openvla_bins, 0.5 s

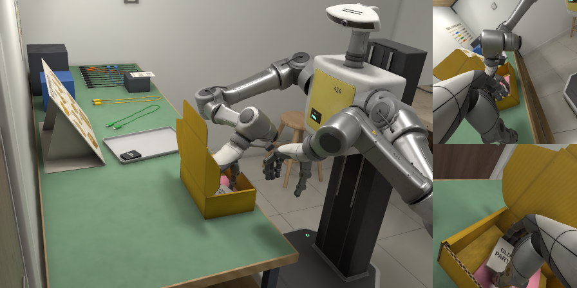R 14 143 1232, -9 90 43, -80 19 -57, 64, tips 12 10 134, 25 91 135, 7 91 135, -11 91 132. L 186 101 1077, -13 86 50, 61 47 -64, 69, tips 12 -9 134, 25 -94 136, 7 -94 135, -11 -94 131. Base. Camera 1510, 7 -89 -44

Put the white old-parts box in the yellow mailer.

128 128 128 128 128 128 182 127 106 130 129 141 128 128 138 129 128 135 128 128 128 128 128 128 128 169 128 128 128 128 128 128 128 128 128 128 128 128 128 128 128
